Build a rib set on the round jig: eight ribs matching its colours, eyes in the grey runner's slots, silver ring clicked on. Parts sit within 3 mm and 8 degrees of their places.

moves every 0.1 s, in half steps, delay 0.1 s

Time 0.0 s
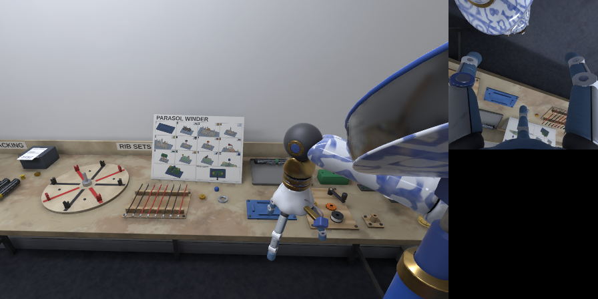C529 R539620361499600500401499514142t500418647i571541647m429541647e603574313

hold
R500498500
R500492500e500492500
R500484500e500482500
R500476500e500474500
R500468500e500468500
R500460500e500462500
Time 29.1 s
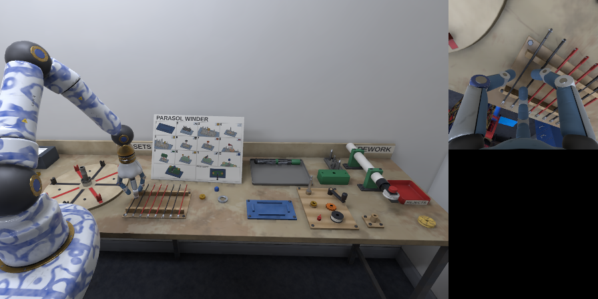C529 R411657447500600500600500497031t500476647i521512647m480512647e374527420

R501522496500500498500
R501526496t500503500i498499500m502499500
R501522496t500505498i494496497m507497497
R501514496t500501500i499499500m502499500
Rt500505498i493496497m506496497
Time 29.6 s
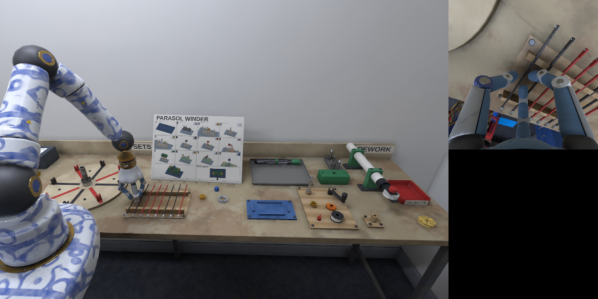C529 R411663446501600500600499497018t500483646i515508646m485509646e376529422

Rt500509496i488493494m511493494
Rt500499501i502501501m498501501
Rt500498502i503502503m497502503
Rt500495503i502501504m498501504
Rt500497501
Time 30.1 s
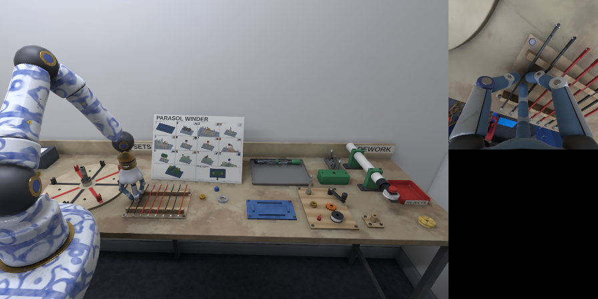C529 R411663445501600500600499497014t500484646i512507646m487507646e376530423

Rt500498500i496498500m504498500
Ri495497500m505497500
Ri495497500m505497500
Ri495497500m505497500
Rt500501500i498499499m502499499
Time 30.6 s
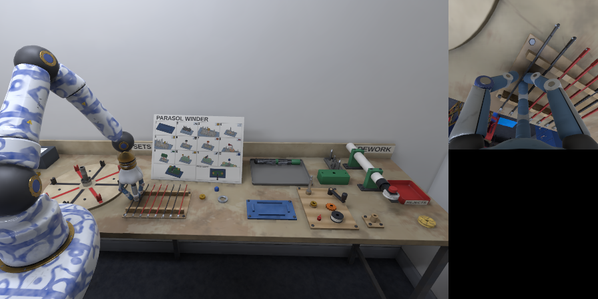C529 R411663445501600500600499497007t500482647i507504648m492504647e376530423

Rt500507497i491495494m509495494
Rt500513494i484491488m516491488
Rt500503501i497499500m501500500
Rt500499501i496498498m504499498
Rt500505497i488493492m512494493
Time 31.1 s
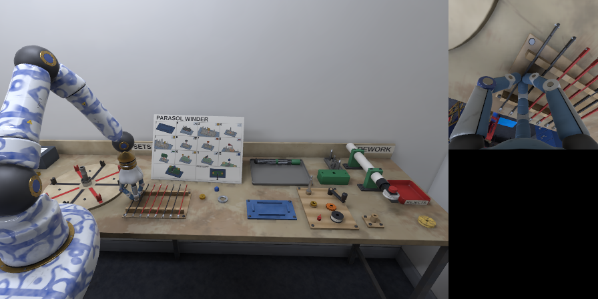C529 R411663445501600500600499497002t500487646i506503647m493503647e376530423

Rt500512492i481489485m519489486
R498496500t500512493i480489485m520489486
R498480500t500512494
R492460499
R470440497
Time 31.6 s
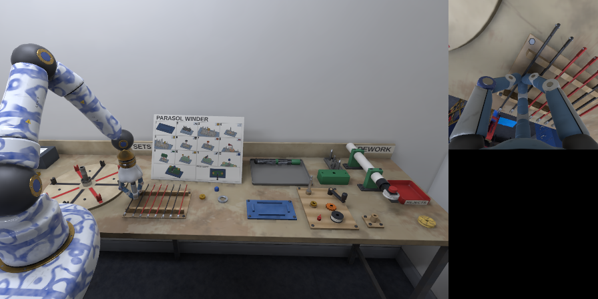C529 R411660445501600500600499497000t500488644i505502646m495502646e375528422

R442430496498500500500
R406448493
R378474492e418482444
R366490492
R364498490498500502500
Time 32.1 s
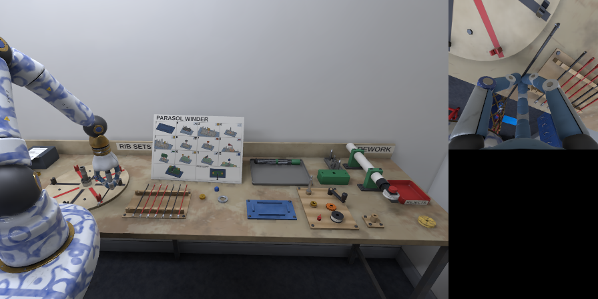C529 R388647444501600500600499497000t500488645i505502646m495502646e360519407

R367504492
R375510496
R392522502
R413532510500500502500
R441534513e464534508
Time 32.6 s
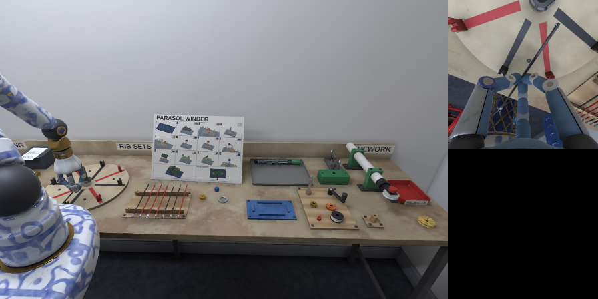C529 R355651444501600500600499497000t500488645i505502646m495502646e341522397

R465528513e476528510
R485514508
hold
hold
hold
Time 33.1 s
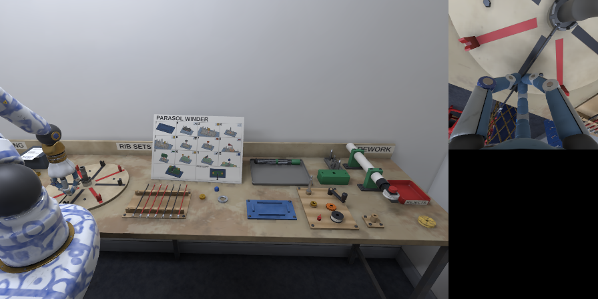C529 R348656446500600499600500497000t500488645i505502646m495502646e335528398

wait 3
R500500500
hold
hold
R505504505
R509506510
R507506509
R503506505500500498500
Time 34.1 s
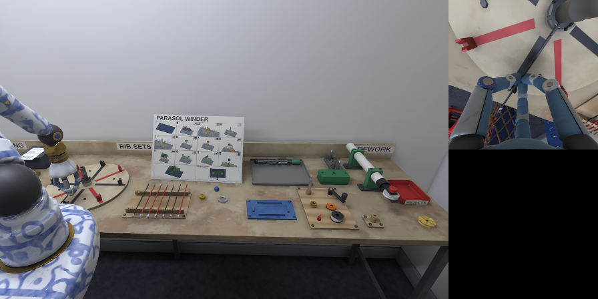C529 R349656447500600500600500497000t500488645i505502646m495502646e336528400

R502506500501500496500
R500508498
R500510500500500498500
R500510500
R500510500
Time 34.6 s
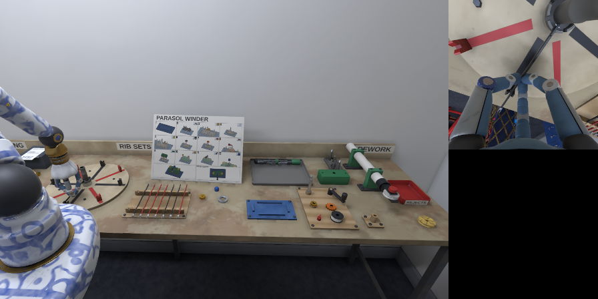C529 R349659448502600500600498497000t500488645i505502646m495502646e334530401

R500508500
R500506500
hold
hold
hold
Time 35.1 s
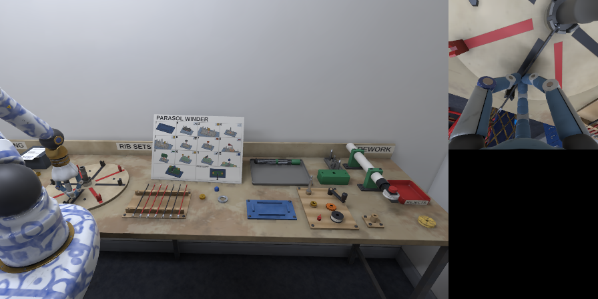C529 R349660448502600500600498497000t500488645i505502646m495502646e334531402

Rt500508496i487494491m513494491
Rt500501500i500501498m500501498
Rt500495502i509506501m491506501
Rt500495502i510506501m491506501
Rt500495501m492505501
hold
Rt500499500
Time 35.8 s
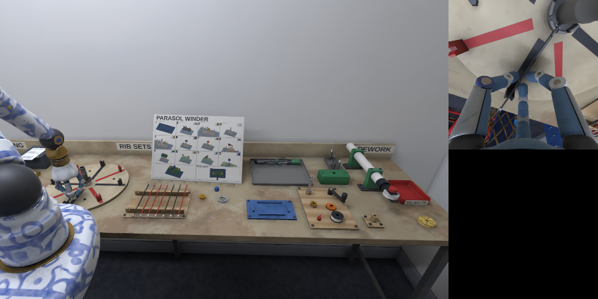C529 R349660448502600500600498497017t500482647i514508647m486508646e334532402

R500496500t500501500
R500482500t500501500
R506466499
R527454498
R553450499
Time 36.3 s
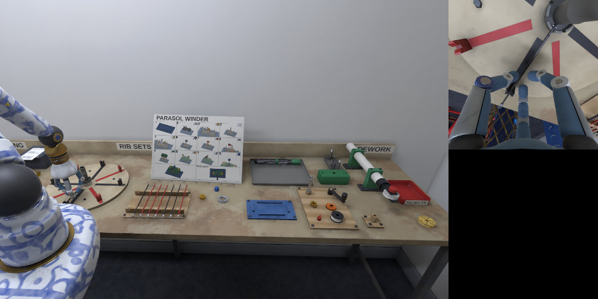C529 R350657448502600500600498497020t500482647i516509647m484509646e335529400

R587464498
R614482499
R626494499
R628498497500500500500e564494541
R626500499
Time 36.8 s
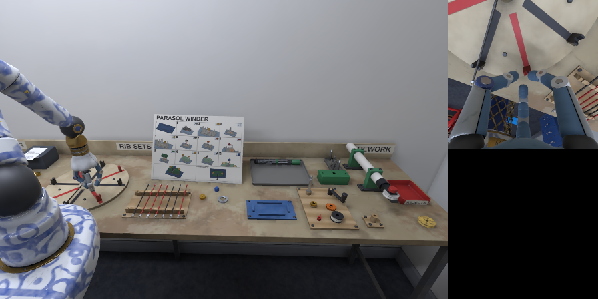C529 R374649447502600500600498497020t500482647i516509647m484509646e350521403

R626500497500500500500
R622504498
R614512499
R594526497
R571540498502500500500
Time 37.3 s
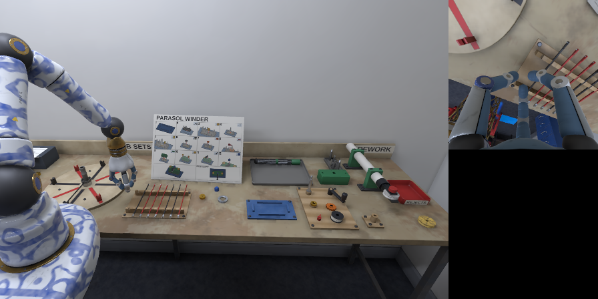C529 R408650446501600499600499497020t500482647i516509647m484509646e369522415

R543544499
R518540501
R504532501
R500526500
R500516500
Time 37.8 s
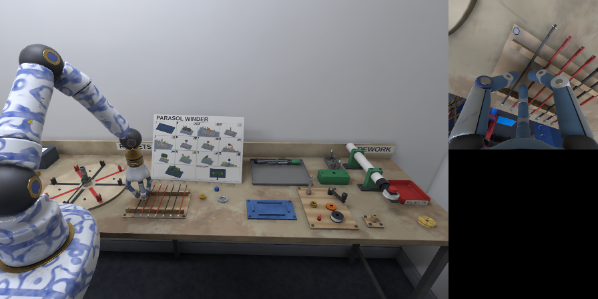C529 R418661445501600500600499497020t500482647i516509647m484509646e380529423

hold
hold
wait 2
Rt500505500i495498500m504498500
hold
Rt500505500i495497500m504498500
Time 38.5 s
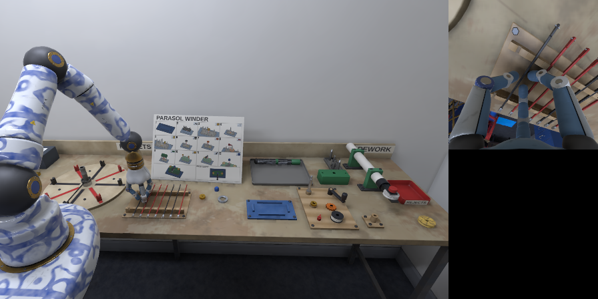C529 R418663445501600500600499497018t500483647i515508647m485509646e381530424

Rt500505500i495497499m504498500
Rt500501500i495497500m504498500
Rt500499500i495497500m504497500
Ri495497500m504497500
Rm504497500
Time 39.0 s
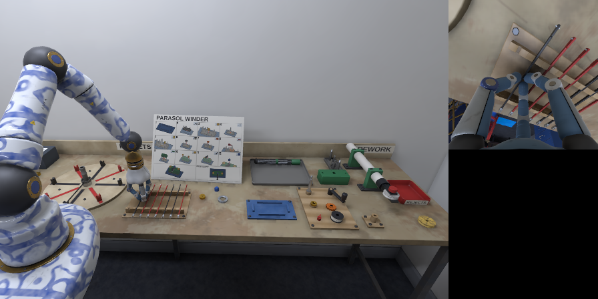C529 R418663445501600500600499497006t500487647i508505647m491506647e381530424

Ri499499499m505497500
Rt500507497i492495495m507496496
Rt500513494i484491489m514492490
Rt500518490i478488483m519489484
R500488500i479488484
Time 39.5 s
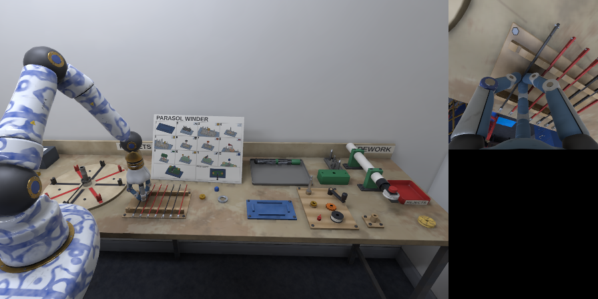C529 R418663445501600500600499497001t500488647i506503647m494503647e381530424

R498470500t500516491m519490486e480486487
R489448506500488500500
R475426518498470500500
R456430531498448498500
R436458546498424498500
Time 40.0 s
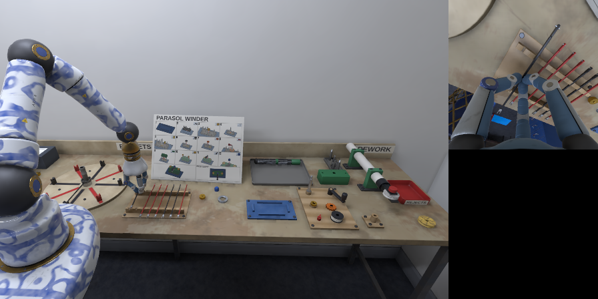C529 R416652447500600500600500508000t500489646i505503646m494503646e375524418

R421482558498408500500
R417494561498402500500
R417500559498402500500
R419504560500406500500
R422514554500416500500e477522516
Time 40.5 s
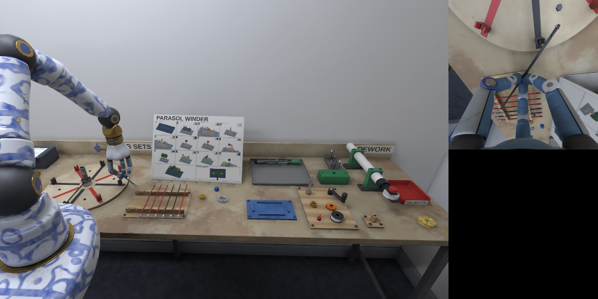C529 R395646463502600499560499580000t500489646i505503646m494503646e368523415

R428530543500432500500
R440536531502450500500
R458532519502468500500
R476522510502484500500
hold
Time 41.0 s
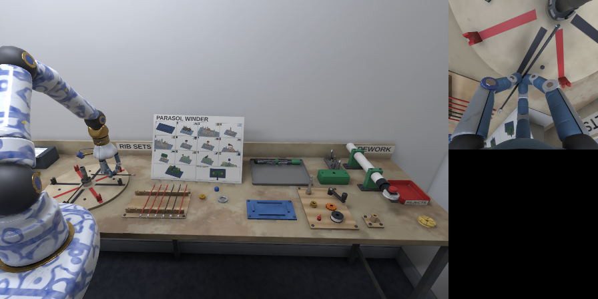C529 R378653473503600500506500600000t500489646i505503646m494503646e363530420

hold
hold
hold
hold
hold
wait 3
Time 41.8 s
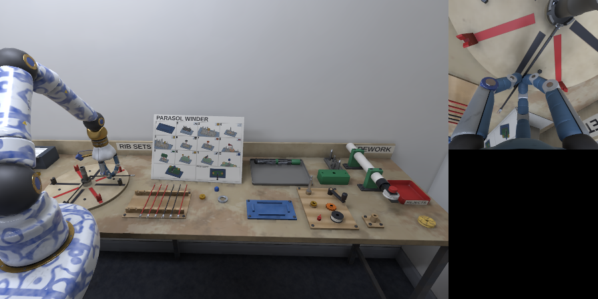C529 R377655474503600501504499600000t500489646i505503646m494503646e362531420

R494506501499498504500
R488512500499498508500
R490512500499500508500
R496508499
R500508500498500502500
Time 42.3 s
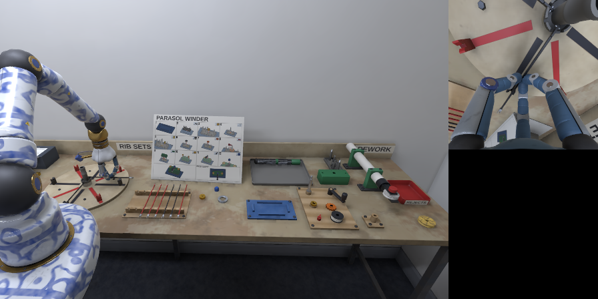C529 R374657474498600500503500600000t500489646i505503646m494503646e364532422

R500508500
R500510500498500500500
R500512500
R500512500
R500508500
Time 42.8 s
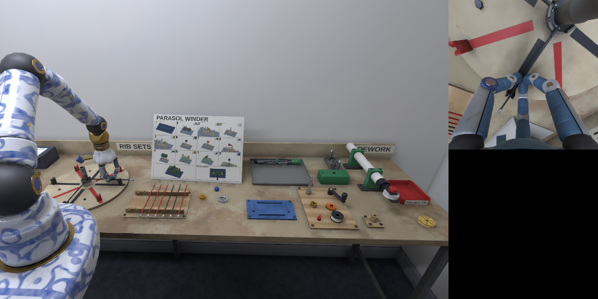C529 R374660474498600499503501600000t500489646i505503646m494503646e365534424

R500504500
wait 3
Rt500508496i489494493m510495494
Rt500499500i499500500m501500500
Ri501500500m499500500
Rt500499500i501500500m499500500
Rt500499499i501501499m499501499
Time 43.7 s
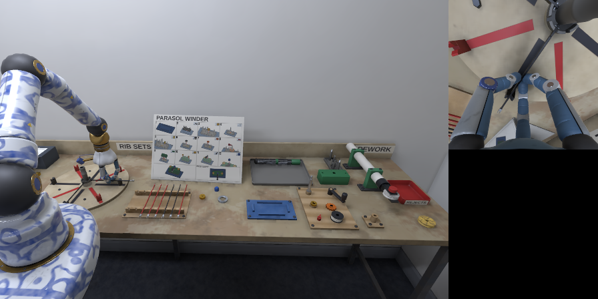C529 R374660474498600499503501600003t500487647i506504647m492504647e365535424

Rt500498499i502501499m498501499
Rt500493500i508504500m493504500
Ri508504500
Rt500497501
Rt500502500
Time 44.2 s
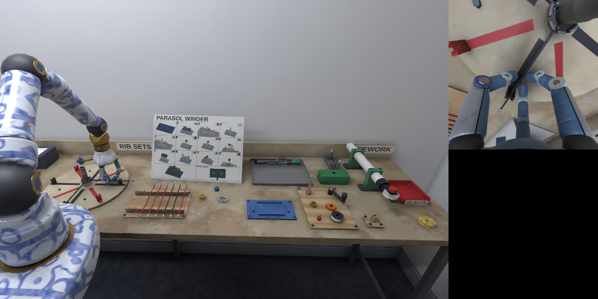C529 R374661474498600499503501600018t500480646i513508646m486508646e365535424

R500490500m499501500
R500472500
R513456492500512500500
R538448478500532500500
R565456464500554500500
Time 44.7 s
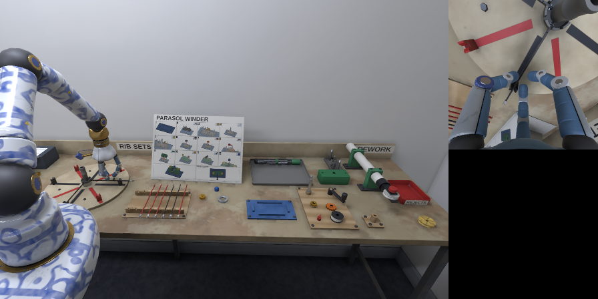C529 R377654473498600499510501599019t500482646i515509646m485509646e365531421

R587474450500576498500
R601490442498592498500
R609498439498598498500e521490493
R611502439498598498500
R607504441498596498500
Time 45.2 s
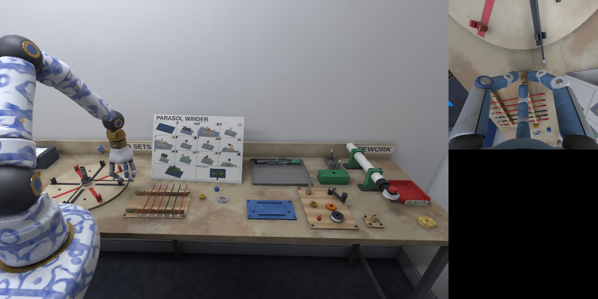C529 R403649458499600501578500562019t500482646i515509646m485509646e372523416

R598512445498586498500
R581530455499572496500
R556544469498550498500
R531546483500528498500
R513542492500512498500
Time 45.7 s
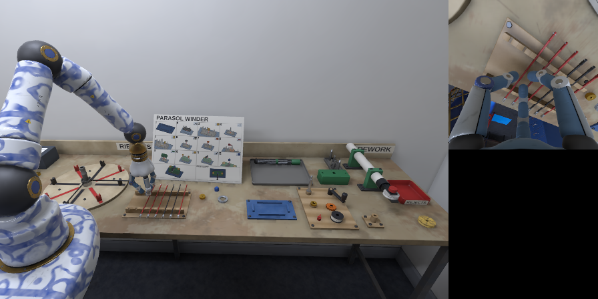C529 R424656445501600500600499500019t500482646i515509646m485509646e381526420

R504536499
R500524502
hold
hold
hold
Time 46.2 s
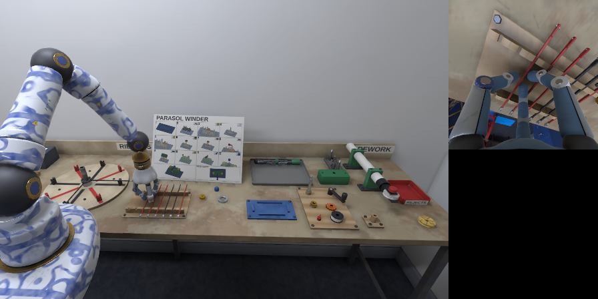C529 R425663445502600500600498497019t500482646i515509646m485509646e385531425

R500500500
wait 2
Rt500505500i496498500m504498500
hold
Rt500505500i496498500m504498500
Rt500505500i496498500m504497500
Rt500504500i496498500m504497500
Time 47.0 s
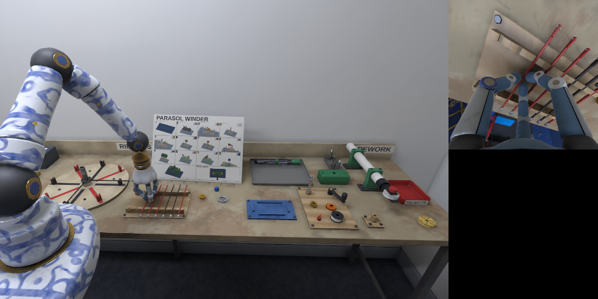C529 R425663445502600500600498497009t500488646i511507646m489507647e385531424

Rt500499500i496497500m504497500
Rt500499500i496497500m500500499
Ri495496499m499500499
Rt500504499i496497498m504497498
Rt500511495i490493493m512493494
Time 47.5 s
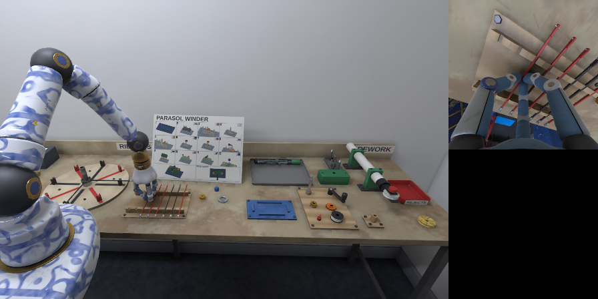C529 R425663445502600500600498497005t500487647i506504647m491505646e385531424

Rt500516491i483490487m519489488
Rt500517490i482489485m519489486
R500490500i482489486m519489487
R500474500
R488452500500494500500
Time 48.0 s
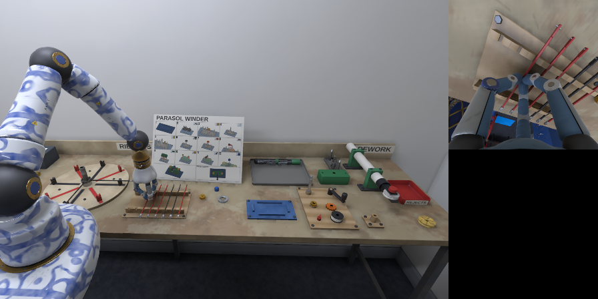C529 R425661445502600500600498497000t500490646i505504646m494504645e384531424

R467432503500486500500e454458460
R434436505500474500500e441456454
R399458508498460500500
R379480510498450500500
R372494513498448502500
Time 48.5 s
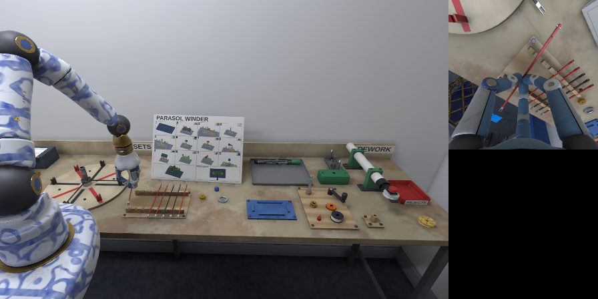C529 R408647447502600500598498522000t500490646i505504646m494504645e372520413

R374502514498450502500
R382508515498452500500
R396518515500460502500
R414530516500470502500
R436534518500478502500
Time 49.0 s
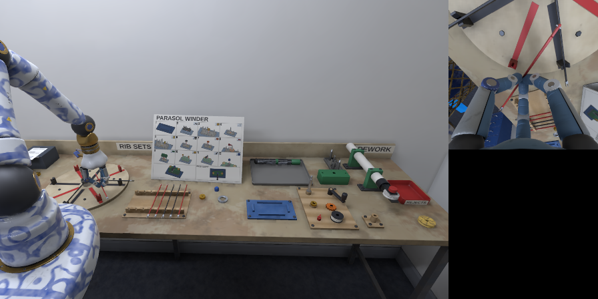C529 R376650451502600500579499561000t500490646i505504646m494504645e358520407

R457530515500486502500
R476518508500492502500
R491506503
R500500500502500500500
hold
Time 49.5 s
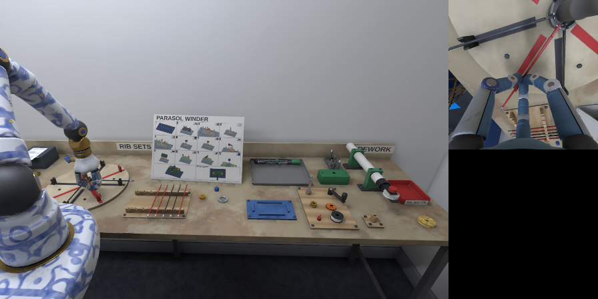C529 R368655454501600499573500569000t500490646i505504646m494504645e353525411

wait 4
R500500500
hold
hold
R497504506498502498500
R494506509494502497500
R495506507e483516505
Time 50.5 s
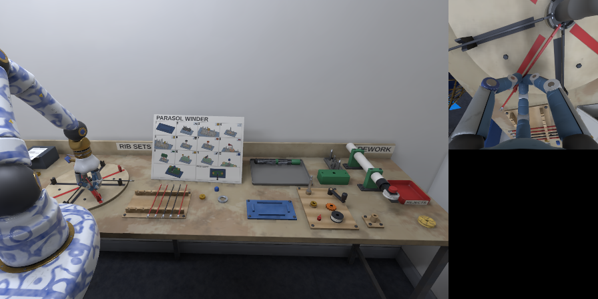C529 R367656454502600499574499568000t500490646i505504646m494504645e352526411

R497506504498500502500
R500506500
R502508500498500502500
R500510500
R500510500
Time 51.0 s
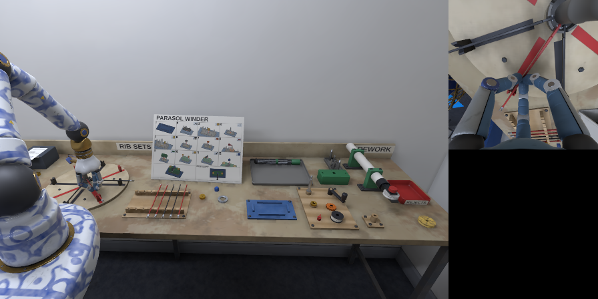C529 R367658455501600496574502568000t500490646i505504646m494504645e351529413

R500510500
R500510500
hold
hold
hold
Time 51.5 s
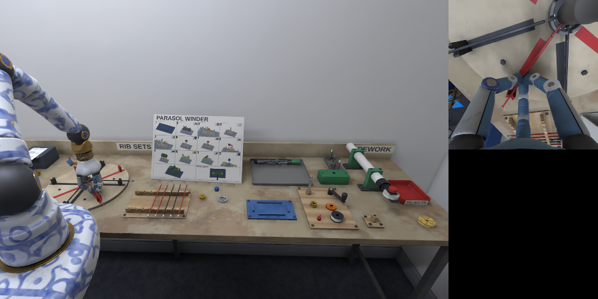C529 R367660455501600496574502568000t500490646i505504646m494504645e351530414

Rt500512494i486492491m514491491
Rt500504498i495497497m505497497
Rt500499500i501500500m499500500
Rt500499500i501500500m499500500
Rt500499499i501501499m499501499
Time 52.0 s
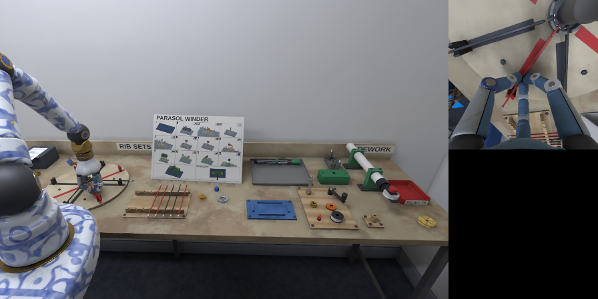C529 R367660455501600496574502568003t500488647i507505646m493505646e351530414

Rt500498499i501501499m498501499
Rt500495500i506503500m494503500
Rt500494500i507503501m493503501
Rt500497500i506503501
hold
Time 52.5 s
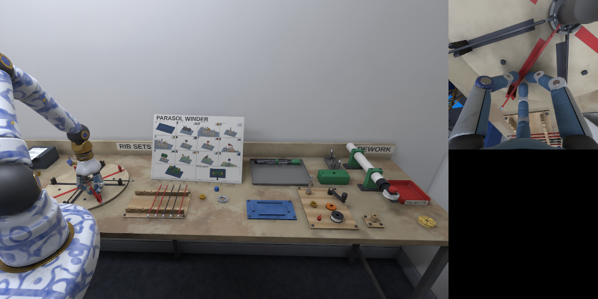C529 R367660455501600496574502568016t500482646i512508646m487508646e351530414

R500498500i502501500
R500484500m499501500
R504468499500502500500
R523454496500508500500
R548450492502516500500
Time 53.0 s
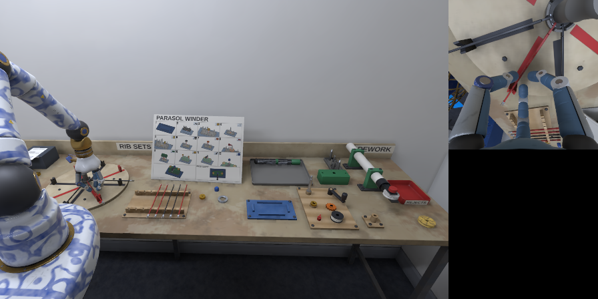C529 R368656455501600496575502567019t500482646i515509646m485509646e351528412

R581464487502526500500
R608482483502536500500
R620494483500540498500
R623498482500542498500
R621500481502542498500e553504523
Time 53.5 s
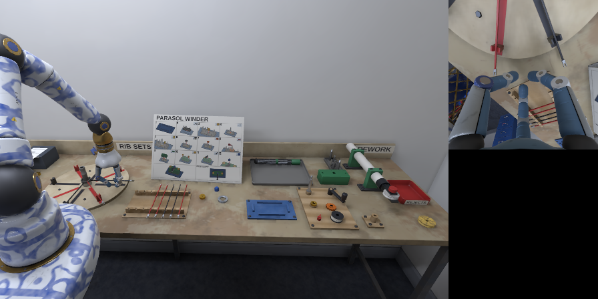C529 R394649451500600498591501541019t500482646i515509646m485509646e363521411

R623500482502540498500e553510523
R616504483502538498500
R608512483502536498500
R587528486500530498500
R564542490500522498500
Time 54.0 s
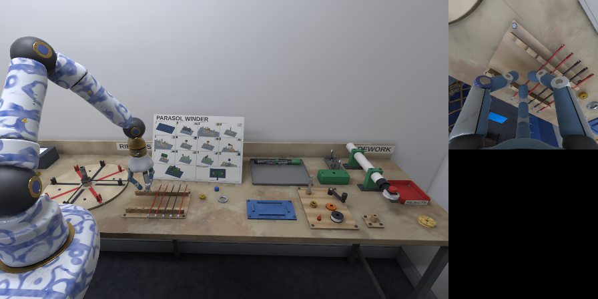C529 R425651446500600499600500506019t500482646i515509646m485509646e380524418

R535544496502512498500
R514538498502506498500
R504532499
R500526500
R498514500
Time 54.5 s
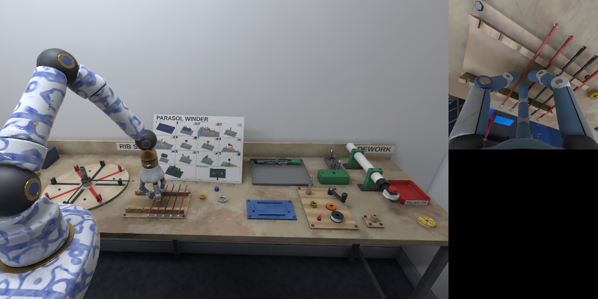C529 R432662444501600500600499497019t500482646i515509646m485509646e389532425

R500504500
hold
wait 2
Rt500504500i496498500m503498500
hold
Rt500504500i496497500m504498500
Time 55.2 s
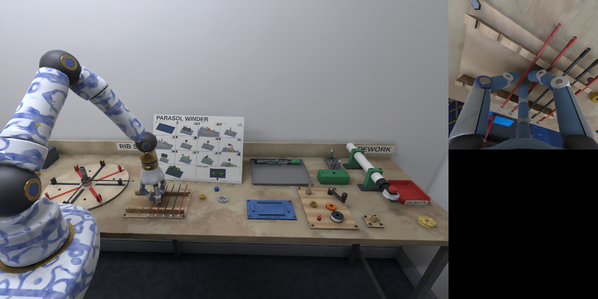C529 R432663445501600500600499497018t500483646i514509647m485509646e389533425

Rt500504500i496497500m504498500
Rt500504500i496497500m504498500
Rt500504500i495497500m504497500
Rt500499500i495497500m504497500
Ri495497499m502498500
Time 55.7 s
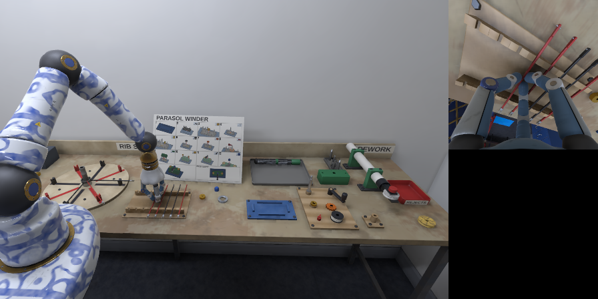C529 R432663445501600500600499497006t500488647i509505647m491506647e389533425

Rt500507497i493495495m506496496
Rt500515493i487492490m513492490
Rt500518491i481489485m519489486
Rt500516491
R500488500
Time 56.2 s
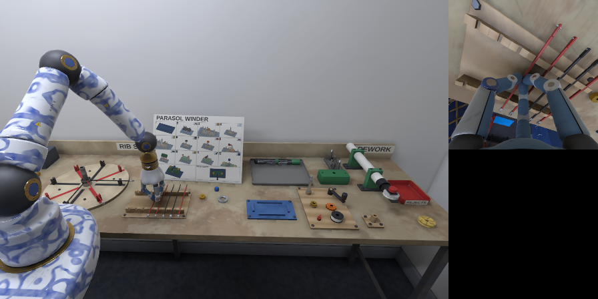C529 R432663445501600500600499497000t500490646i505504646m494504645e389533425

R500470500
R494446499
R486418500498502500500
R478394500498506500500e443446450
R472380499498506500500e440440435
